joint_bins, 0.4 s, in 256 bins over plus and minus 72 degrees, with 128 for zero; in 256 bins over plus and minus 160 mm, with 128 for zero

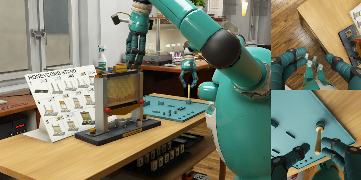R joints 109 131 -113 81 -58 91 -51, 200 -643 115, 2 33 -94, -95 -29 -12, 22, tips 0 -20 146, 12 19 147, -12 19 146. L joints 106 89 -49 97 -67 109 -26, 424 325 365, 21 -14 -97, 34 -92 21, 38, tips 0 28 145, 12 -27 146, -12 -27 147. Torso joints 468. Base. Camera 303 1374 480, 10 -98 -19, -99 -10 0

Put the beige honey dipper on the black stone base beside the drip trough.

128 128 128 128 128 128 128 10 128 132 128 128 124 127 128 125 128 128 128 128 128 128 128 128 76 128 128 128 128 128 128 128 128 128 128 128 128 128
